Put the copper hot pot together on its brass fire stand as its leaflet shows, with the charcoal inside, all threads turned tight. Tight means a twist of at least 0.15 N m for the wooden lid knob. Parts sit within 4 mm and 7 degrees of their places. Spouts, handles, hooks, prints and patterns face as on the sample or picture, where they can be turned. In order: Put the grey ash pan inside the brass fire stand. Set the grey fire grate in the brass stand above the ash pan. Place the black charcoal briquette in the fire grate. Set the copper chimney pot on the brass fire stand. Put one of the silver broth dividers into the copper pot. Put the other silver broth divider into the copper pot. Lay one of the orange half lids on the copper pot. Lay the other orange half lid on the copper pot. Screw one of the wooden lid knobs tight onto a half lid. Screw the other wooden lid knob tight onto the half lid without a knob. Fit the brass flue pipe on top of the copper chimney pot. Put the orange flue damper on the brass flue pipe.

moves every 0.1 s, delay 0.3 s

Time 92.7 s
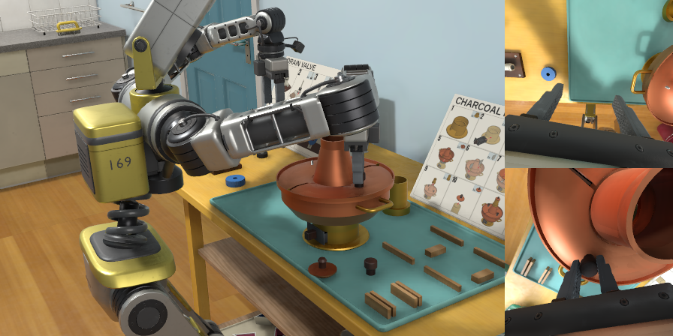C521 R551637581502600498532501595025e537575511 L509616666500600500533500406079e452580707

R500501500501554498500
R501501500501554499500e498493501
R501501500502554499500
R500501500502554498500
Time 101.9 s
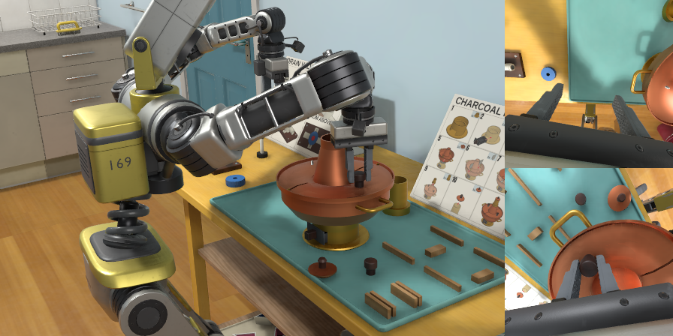C521 R552637582501600499401501490027e534565514 L509616666500600500533500406079e452580707

R501500500499446500500
R500500500499445500500
R500500500499445501500
R500500500499445501500e502505499
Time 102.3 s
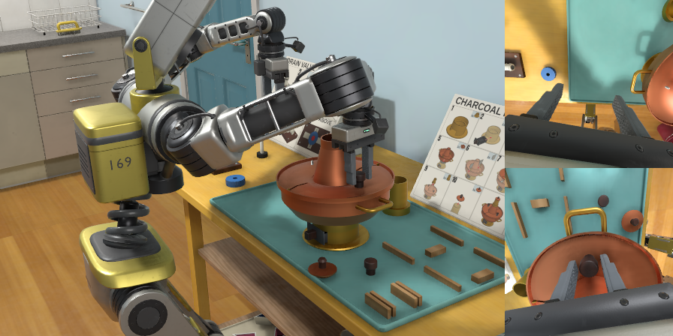C521 R552637582502600499427501432037e535567513 L509616666500600500533500406079e452580707

R500500500499446501500
R500500500499446500500
R500500500499445500500
R500500500499445501500e501505499
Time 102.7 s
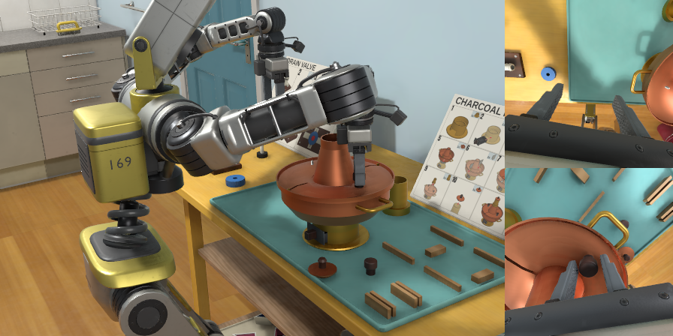C521 R552637582502600499501499400037e536570513 L509616666500600500533500406079e452580707

R500500500499445501500
R500500500499445501500
R500500500499445501500e501503499
R500500500499446500500
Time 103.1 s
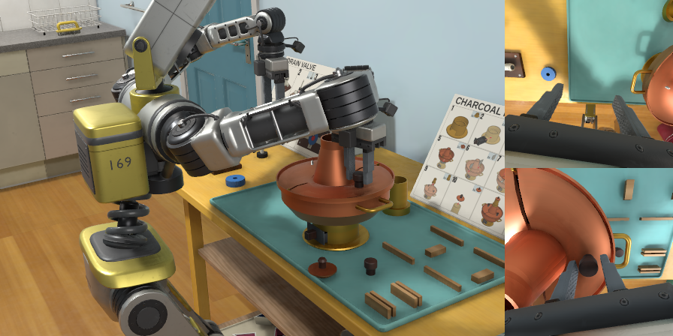C521 R552637582502600499574498433037e537573512 L509617666500600500533500406079e452581707

R500500500499446500500
R500500500499445501500
R500500500499445501500
R500500500499445501500e501503500
